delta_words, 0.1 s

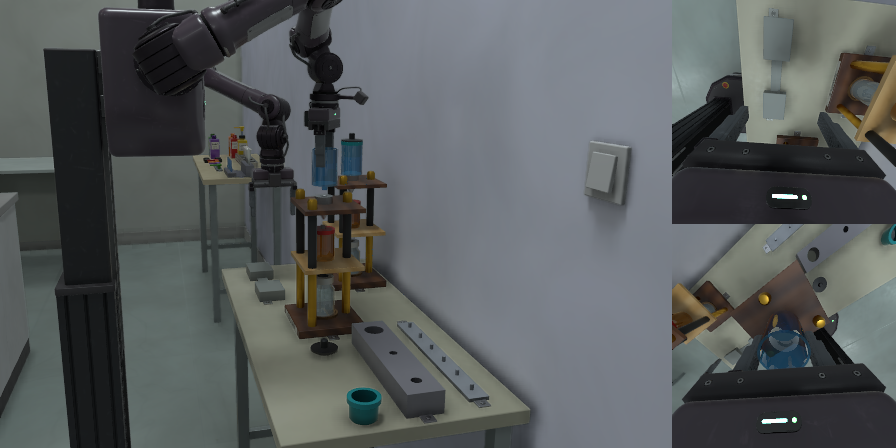R -24 198 1465, 0 100 -1, -25 -1 -97, 60. L -172 380 1729, 0 100 0, 96 0 27, 101. Base. Camera 602, 0 23 97, 100 -1 0

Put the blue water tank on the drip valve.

R left 2 down 4 away 3 tipaway 0 close 8 L near 1 tipaway 0 B500500500
